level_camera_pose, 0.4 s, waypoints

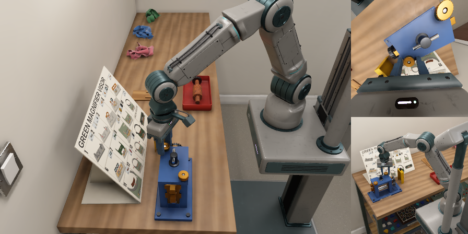R -44 660 639, 0 100 0, -46 0 -89, 37. Base. Camera 1684, -1 65 76, 100 2 0
R489665410500600500454500411037 B500500500

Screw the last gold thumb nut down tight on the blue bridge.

R489665410500600500466500406000
